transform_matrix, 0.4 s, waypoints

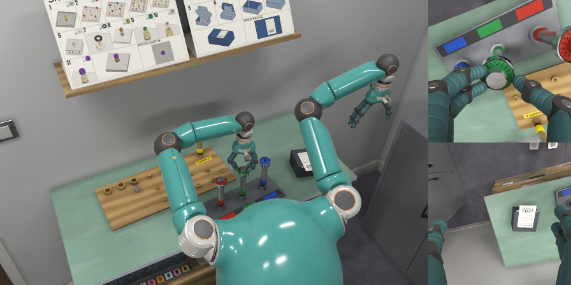R 341 -490 405, 0 0 -100, 0 100 0, 126, tips 0 -75 146, 12 74 147, -12 74 147. L 428 -33 196, 0 -1 -100, 18 98 -1, 31, tips 0 25 145, 12 -23 147, -12 -23 146. Base. Camera -671 374 1376, 72 -19 -67, -26 -96 -1
right matrix: -1.000 0.001 0.003 0.341 0.001 1.000 -0.002 -0.490 -0.003 -0.002 -1.000 0.405; gripper: 0.126; thumb: 0.000 -0.075 0.146; index: 0.012 0.074 0.147; middle: -0.012 0.074 0.147
left matrix: -0.983 0.181 0.004 0.428 0.181 0.983 -0.009 -0.033 -0.005 -0.008 -1.000 0.196; gripper: 0.031; thumb: 0.000 0.025 0.145; index: 0.012 -0.023 0.147; middle: -0.012 -0.023 0.146
base: 0.000 0.000 0.000

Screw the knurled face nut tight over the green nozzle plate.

left matrix: -0.955 0.296 -0.003 0.428 0.296 0.955 -0.010 -0.034 0.000 -0.010 -1.000 0.196; gripper: 0.021; thumb: 0.000 0.021 0.145; index: 0.012 -0.018 0.147; middle: -0.012 -0.018 0.146
